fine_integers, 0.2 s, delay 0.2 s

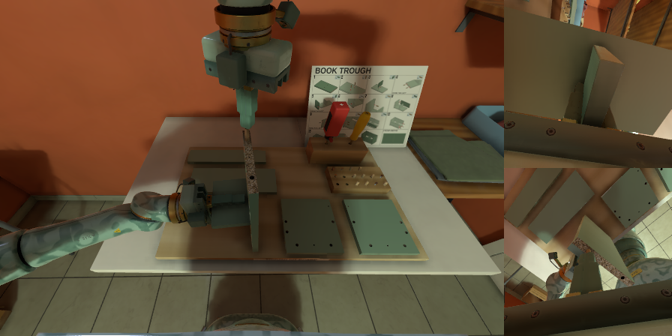R 425 9 356, 0 0 -100, -50 -86 0, 0. L 373 28 165, 10 -100 2, 0 2 100, 15. Base. Head 0 50. Camera 148 1 555, 64 0 -77, 0 -100 0
42516,886,35597,30324,-8202,69,0,37265,2841,16510,15467,741,783,1455,0,0,0,26,8722

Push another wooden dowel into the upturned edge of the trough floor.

42018,699,34946,30325,-8192,56,15,37264,2856,16000,15636,723,784,0,10,-5,-1,26,8722
